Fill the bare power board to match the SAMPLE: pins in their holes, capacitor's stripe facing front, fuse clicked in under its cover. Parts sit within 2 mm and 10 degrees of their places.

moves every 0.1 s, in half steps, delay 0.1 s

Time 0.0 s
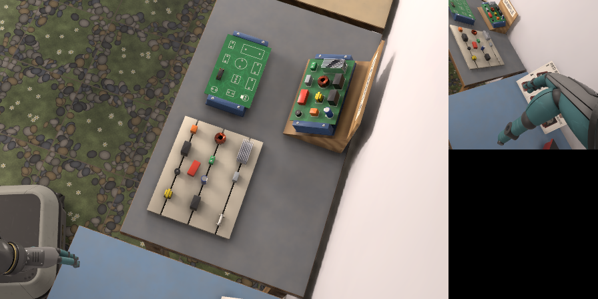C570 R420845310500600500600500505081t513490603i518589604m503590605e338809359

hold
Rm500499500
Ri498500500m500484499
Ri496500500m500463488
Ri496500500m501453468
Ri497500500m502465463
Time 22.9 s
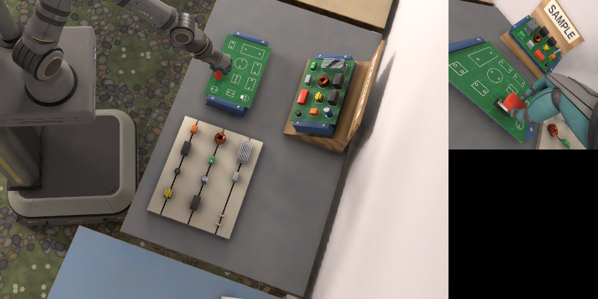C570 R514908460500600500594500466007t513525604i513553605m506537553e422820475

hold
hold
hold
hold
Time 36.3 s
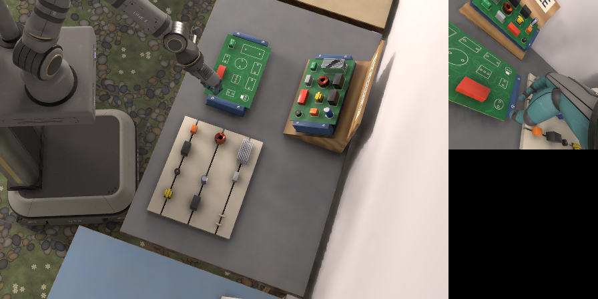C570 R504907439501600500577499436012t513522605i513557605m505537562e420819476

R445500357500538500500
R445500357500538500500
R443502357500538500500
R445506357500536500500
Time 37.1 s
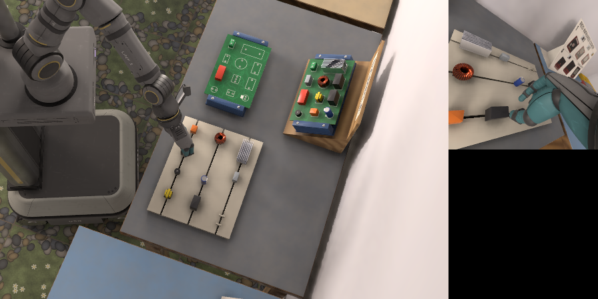C570 R487909395501600501547500412012t513522605i513557605m505537562e427818462

R482540452
R490534475
R497522492
hold
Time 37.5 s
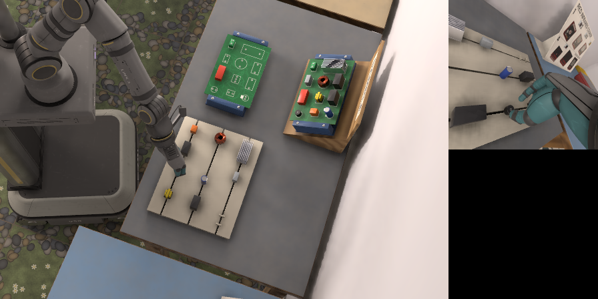C570 R484915387501600501543500410012t513522605i513557605m505537562e431820457

hold
hold
hold
R500512498t500497500i500502500
R500524498
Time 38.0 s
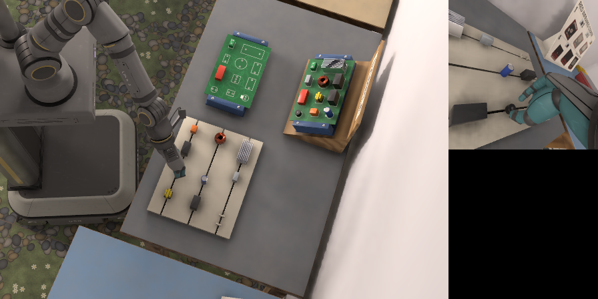C570 R484916387501600500543500410012t513522605i513557605m505537562e432820457

R500530500
R502528500
hold
hold
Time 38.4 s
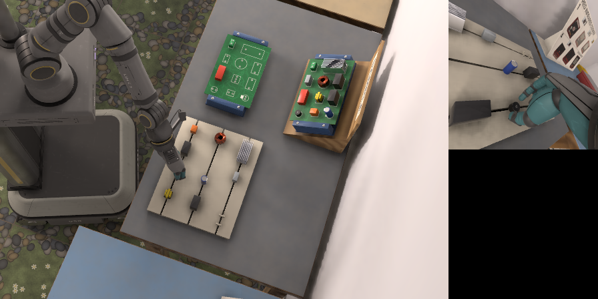C570 R484920387500600500543500410016t513519605i513559605m505537562e434822456

hold
hold
R500500500t500504500i500498500
Rt500506500i500496500
Rt500506500
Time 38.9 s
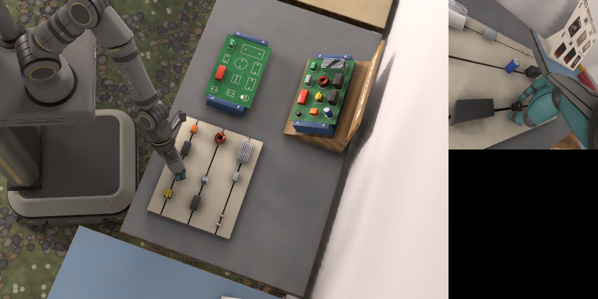C570 R484921387501600500543500410012t513522605i513557605m505537562e434822456

Rt500505500i500496500
Rt500505500i500496500
Rt500505500i500496500
Rt500502499i500499499
Rt500505498i500495498m500500499
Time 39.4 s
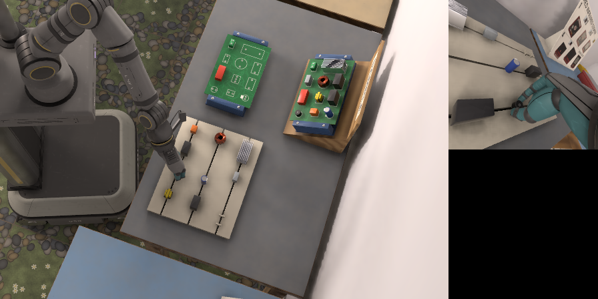C570 R484921387501600500543500410006t513527605i513554606m505537562e434822456

Rt501509496i501491497m500500497
Rt501509497
Rm500500497
R500490500m500500497
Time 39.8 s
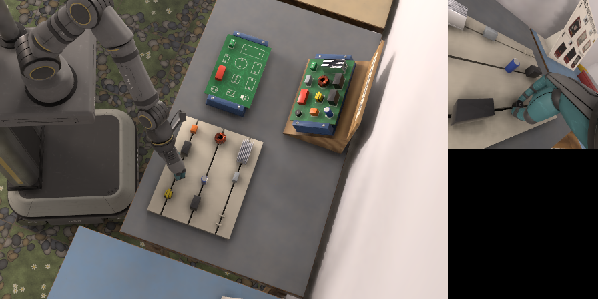C570 R484921387501600500543500410004t513528604i513553605m505537559e434822456

R500478500
R502454504m500500497
R507436513500494500500
R514432529500482502500
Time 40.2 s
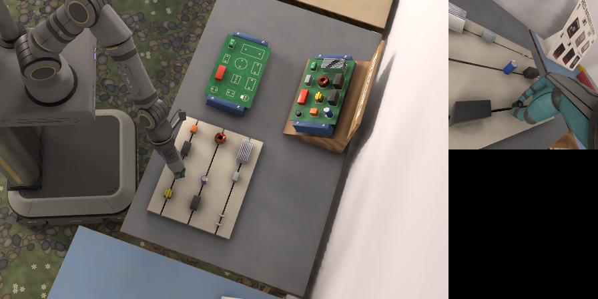C570 R484917387501600500543500410004t513528604i513553605m505537556e431820457

R521436546500468502500m500500498
R524452556500458502500
R526466560500452500500
R525478562500450500500t500508498m500501498
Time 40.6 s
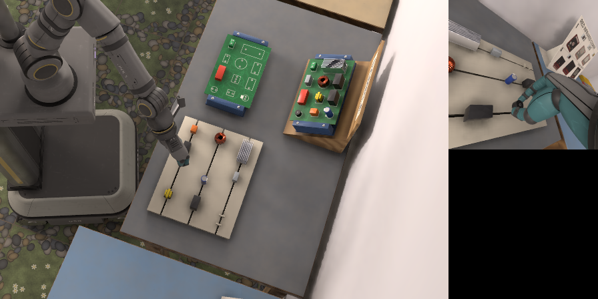C570 R487907394500600500557500418004t513528604i513553605m505537554e422814457

R527486562500450500500
R527490562500450500500
R527492562500450500500
R527494562502450500500
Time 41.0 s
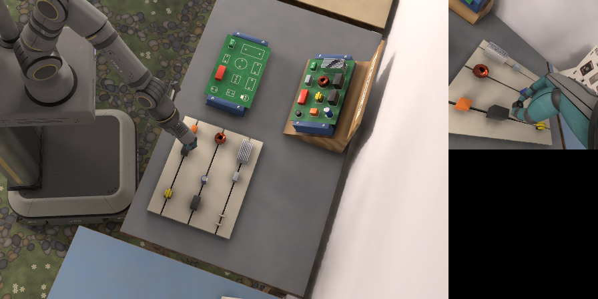C570 R491905404500600500578500437005t512528604i513553605m505538552e416811452

R527496564502450500500
R527498564502450498500
R529498564500450498500
R527498564500450498500
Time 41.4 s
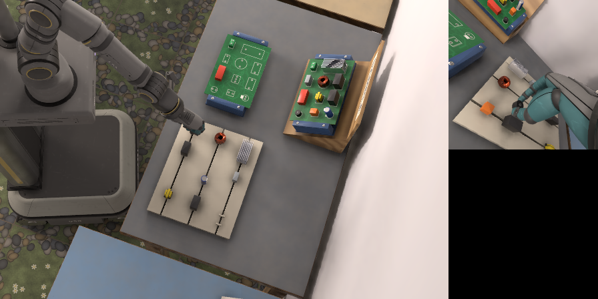C570 R495905414500600500592500461005t512528604i513553605m505538552e413810446

R529498564500450500500
R527498564500450500500
R529498566502450500500
R527498566502450500500
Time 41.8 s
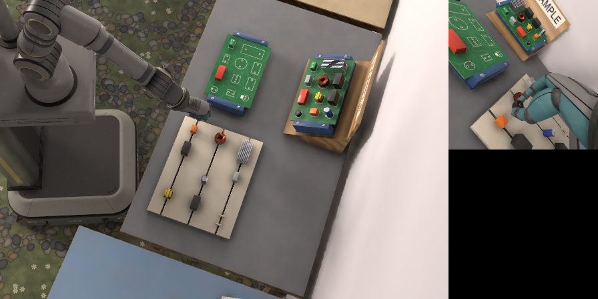C570 R499905424500600499599500487005t512528604i513553605m505538552e414811443

R529498564502450500500
R527498564500450500500
R529500564500450498500
R529504566500450498500
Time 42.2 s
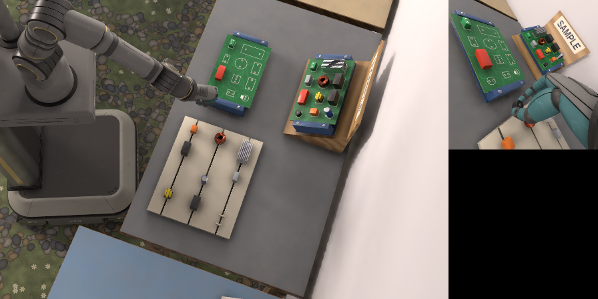C570 R504905435500600500599500514005t512528604i513553605m505538552e417812440

R529512566502452500500
R527522562502460500500
R524530554502472500500
R515534535500484500500
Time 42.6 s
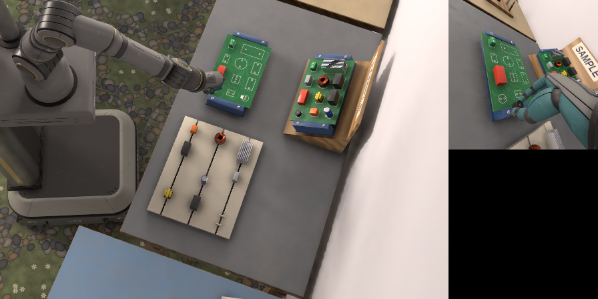C570 R508907445500600500592500539005t512528604i513553605m505538552e422815437

R508530521
R504520506
hold
hold
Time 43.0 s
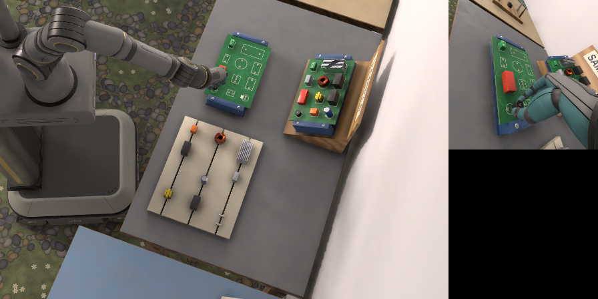C570 R510911449500600500590500543005t512528604i513553605m505538552e425817436

hold
hold
R498500500502500496500
R496502498
R496504498504500494500
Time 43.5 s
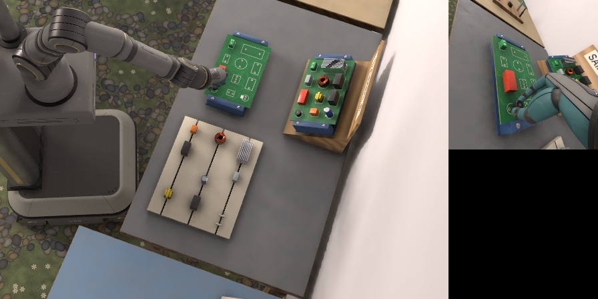C570 R510912449501600500590499543005t512528604i513553605m505538552e425817435

R498506498
R498508500
R500510500500500500500
R500512500
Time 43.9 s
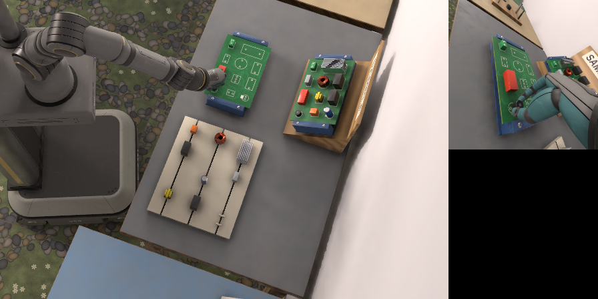C570 R509913449503600502590497543005t512528604i513553605m505538552e425817433

R500514500
hold
R500506500
hold
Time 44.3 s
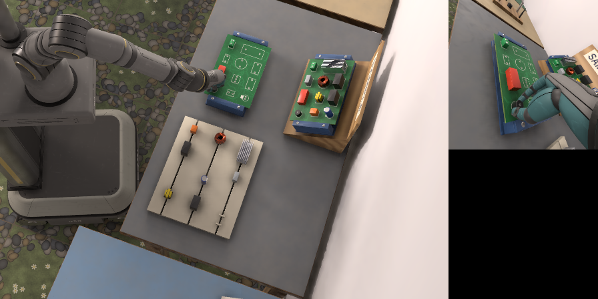C570 R509914449502600501590497543005t512528604i513553605m505538552e426818432

hold
Rt501506498i501494498
R502500498t500502500i500498500
Rt500499500i500501500
Rt500498500i500501500
R500500500t500498500i500502500
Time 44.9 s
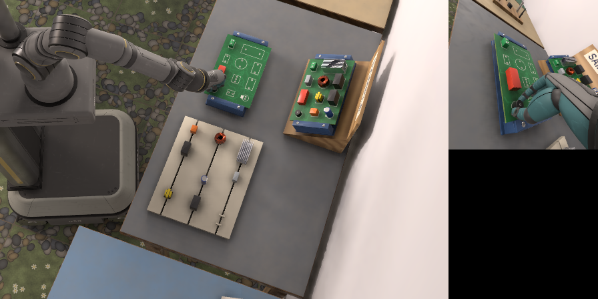C570 R509914449502600501590497543007t512527604i513554605m505538552e426818433

R500498500t500497500i500502500
R500496500t500496500i500503500
R500492500t500496500i500501500
R500484498t500496500i500501500m500499504
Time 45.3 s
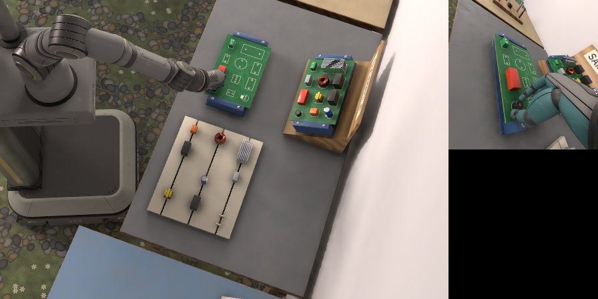C570 R509914449502600501590497543012t512523604i513557605m505538552e425818433

R500474496m500498506
R505468480i500501500m500499507
R511464461500504500500m500500505
R517470429500514500500m500500504
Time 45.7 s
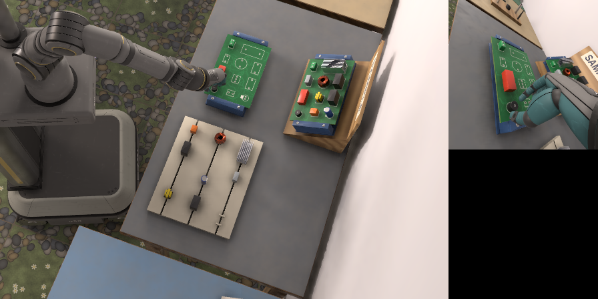C570 R510910447502600501590497543014t512521604i513558605m505536559e424817434

R523480403500526502500m500500502
R527490386500536502500t501499500m500500502
R529496380500542502500
R529498378498546502500
